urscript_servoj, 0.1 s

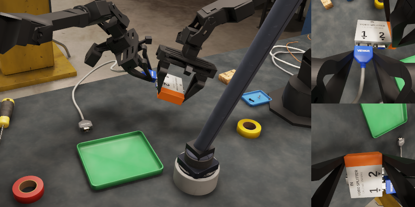R joints 72 5 109 3 46 103, 185 -61 111, 7 33 -94, 52 79 32, 65. L joints 58 28 75 32 62 103, 269 -43 128, -24 -49 -84, -84 54 -8, 33. Camera -448 470 636, 66 -50 -56, -57 -82 6
servoj([1.2570, 0.0792, 1.9040, 0.0477, 0.8111, 1.7916]) # right
rq_move(5) # right
servoj([1.0130, 0.4885, 1.3067, 0.5534, 1.0800, 1.7896]) # left
rq_move(127) # left

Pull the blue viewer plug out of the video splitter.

servoj([1.2561, 0.0793, 1.9040, 0.0477, 0.8125, 1.7915]) # right
rq_move(28) # right
servoj([1.0222, 0.4577, 1.3603, 0.5447, 1.0115, 1.8198]) # left
rq_move(167) # left
